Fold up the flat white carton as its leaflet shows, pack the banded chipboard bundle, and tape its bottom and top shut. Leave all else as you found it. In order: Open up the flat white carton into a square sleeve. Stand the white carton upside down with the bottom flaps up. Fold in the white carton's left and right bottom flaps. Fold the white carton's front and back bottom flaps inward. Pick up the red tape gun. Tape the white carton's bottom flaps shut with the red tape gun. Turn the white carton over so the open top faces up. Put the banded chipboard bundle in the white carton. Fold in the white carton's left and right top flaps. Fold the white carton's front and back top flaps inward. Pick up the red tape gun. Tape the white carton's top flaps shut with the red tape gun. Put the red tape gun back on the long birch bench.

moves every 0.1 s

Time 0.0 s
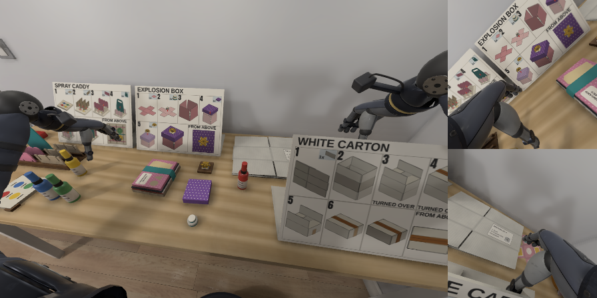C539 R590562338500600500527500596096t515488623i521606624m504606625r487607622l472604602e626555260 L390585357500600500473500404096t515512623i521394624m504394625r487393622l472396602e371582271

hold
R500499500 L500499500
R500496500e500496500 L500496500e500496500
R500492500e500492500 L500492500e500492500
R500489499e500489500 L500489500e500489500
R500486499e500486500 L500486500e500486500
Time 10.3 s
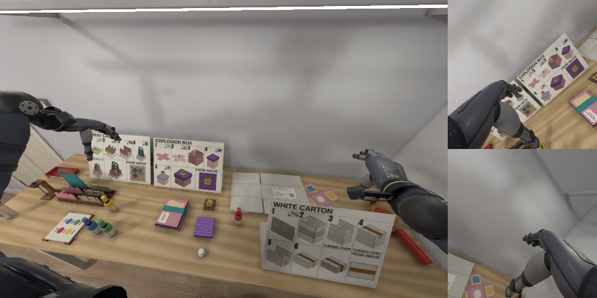C539 R608592332524581554522441578096t515488623i521606624m504606625r487607622l472604602e635578219 L390585357500600500473500404096t515512623i521394624m504394625r487393622l472396602e371582271

R504523482492512516500
R503518485494511512500
R502513488495509509500
R501509492496506506500
R501505495498503503500
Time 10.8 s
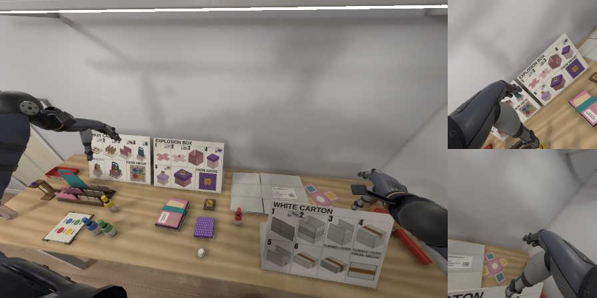C539 R609603323511591540552460576096t515488623i521606624m504606625r487607622l472604602e635578217 L390585357500600500473500404096t515512623i521394624m504394625r487393622l472396602e371582271

hold
hold
hold
hold
L502502501
L505504502499499500500
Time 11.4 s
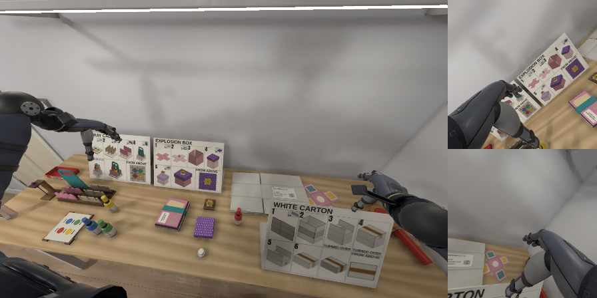C539 R609603323511591539553461576096t515488623i521606624m504606625r487607622l472604602e635578217 L390585358500600500473500404096t515512623i521394624m504394625r487393622l472396602e371582271

L508507503499498500500e502503503
L512510504499497501500e504506506
L516513505498497501500e504507506
L519514506498497501500e505506508
L523516507499497501500e506507508
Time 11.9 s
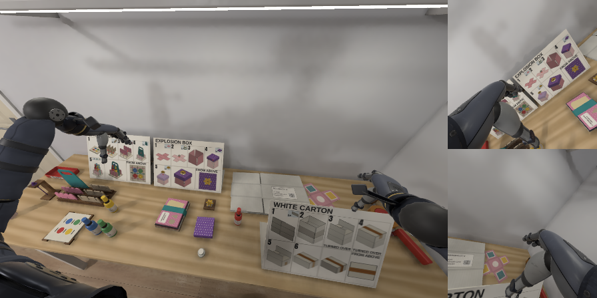C539 R609603323511591539553461575096t515488623i521606624m504606625r487607622l472604602e635578217 L399592360498600496479496402096t515512623i521394624m504394625r487393622l472396602e373584274

L528517508499497501500e507507511
L531518508499496501500e508508512
L535517508500496501500e508508512
L539517507502497501500e509508513
L543516506503498501500e510507515
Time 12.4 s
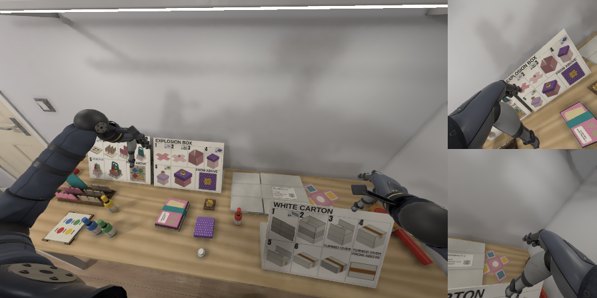C539 R609603323511591539553461576096t515488623i521606624m504606625r487607622l472604602e635578217 L417601364496600497485496401096t515512623i521394624m504394625r487393622l472396602e377588280

L546514505503499501500e511506516
L548512504504499501500e512505517
L549509502506499500500e512503517
L550507499507501499500e512502517
L550506496507502499500e511500517
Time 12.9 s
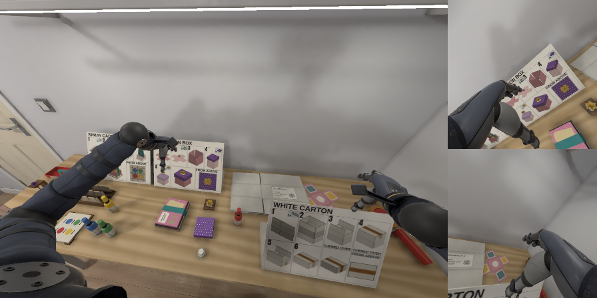C539 R609603323511591539553461576096t515488623i521606624m504606625r487607622l472604602e635578217 L444607366495600506485505401096t515512623i521394624m504394625r487393622l472396602e384590290

L549504494507502498500e512499518
L547502493507502498500e512497518
L544501491507503497500e511496516
L541500489507504497500e509495514
L538500487507504497500e510495514
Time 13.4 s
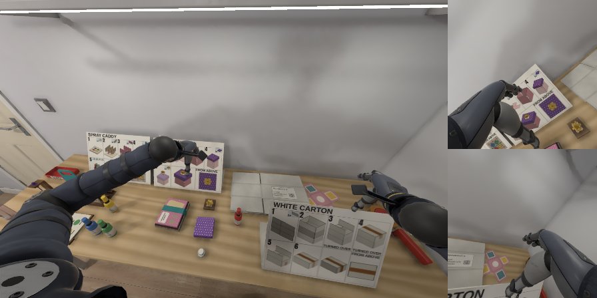C539 R609603323511591539553461576096t515488623i521606624m504606625r487607622l472604602e635578217 L468608362500598520481519404096t515512623i521394624m504394625r487393622l472396602e390588299

L534499487506504497500e509495513
L529499488505504497500e508495511
L524499488504504497500e506494509
L520499489504503497500e505494508
L516499491503503498500e505495507
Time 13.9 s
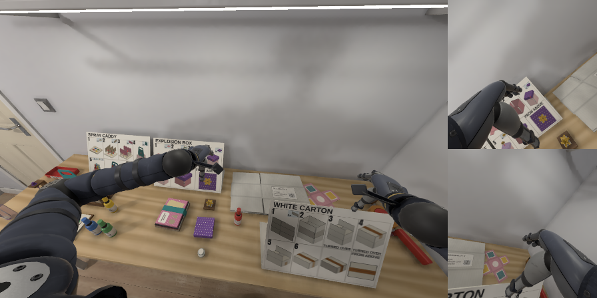C539 R609603323511591539553461576096t515488623i521606624m504606625r487607622l472604602e635578217 L483607356506596528476529407096t515512623i521394624m504394625r487393622l472396602e395585306

L511500493502502498500e503497504
L507500495e502498503
L504500497501501499500
hold
hold
hold
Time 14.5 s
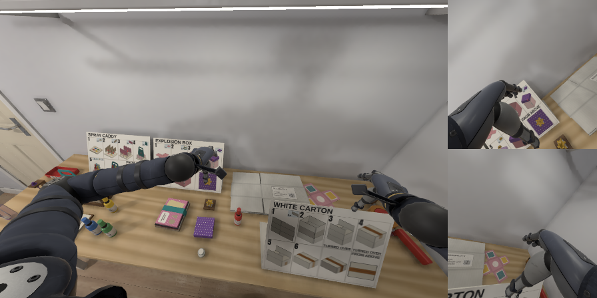C539 R609603323511591539553461576096t515488623i521606624m504606625r487607622l472604602e635578217 L486607354509595530475531408096t515512623i521394624m504394625r487393622l472396602e396585307

B500500497
B500500485
B500500468
R502500499 L502499500 B500500452
R503500498 B500500441
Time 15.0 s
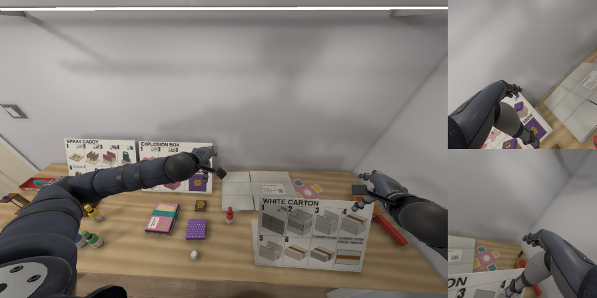C539 R609603322511591539553461576096t515488623i521606624m504606625r487607622l472604602e635578220 L486607354509595530475531408096t515512623i521394624m504394625r487393622l472396602e394585304

B500500435
B500500434
R499500499 B500500439
B500500448
B500500462
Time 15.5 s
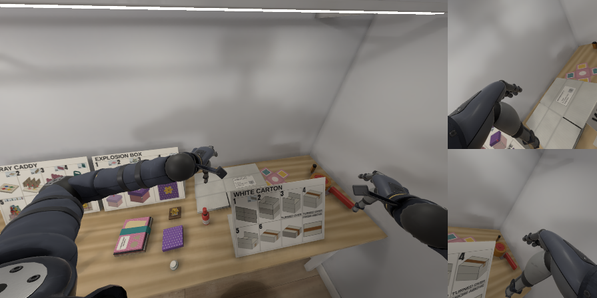C539 R609603322511591539553461576096t515488623i521606624m504606625r487607622l472604602e635577218 L486607354508595530475531408096t515512623i521394624m504394625r487393622l472396602e395585306

R499500501 B500500480
B504500495
R497499502 L497500500 B516500501
R498500503 L498501502 B531500501
B544500501
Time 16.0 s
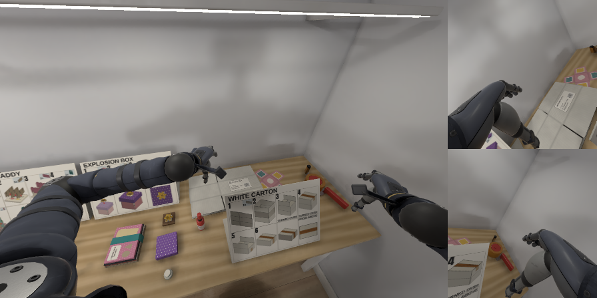C539 R609603323511591540553460575096t515488623i521606624m504606625r487607622l472604602e635578216 L486606355509595531475532409096t515512623i521394624m504394625r487393622l472396602e396585307

B551500501
B550500501
B543500501
L498497495500500500500 B530500501
B514500501
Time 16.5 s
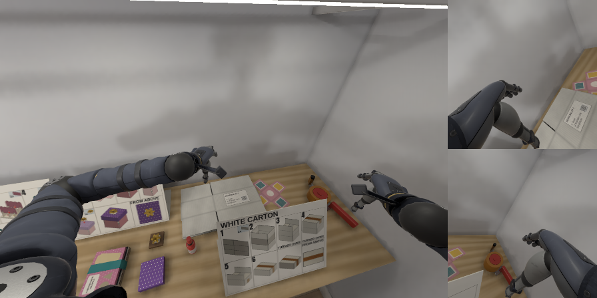C539 R609604322511592539553462576096t515488623i521606624m504606625r487607622l472604602e634578214 L486607354508595529475530408096t515512623i521394624m504394625r487393622l472396602e395584305

B502500507
B499500521
L498499497 B499500538
R498500503 B500500552
B500500562
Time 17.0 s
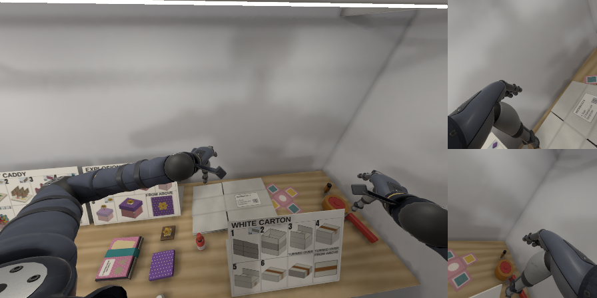C539 R609603323511591539553461575096t515488623i521606624m504606625r487607622l472604602e634578213 L485607354508595530475531408096t515512623i521394624m504394625r487393622l472396602e398584309

R498500503 L498501502 B500500568
B500500569
B500500566
B500500559
B500500549
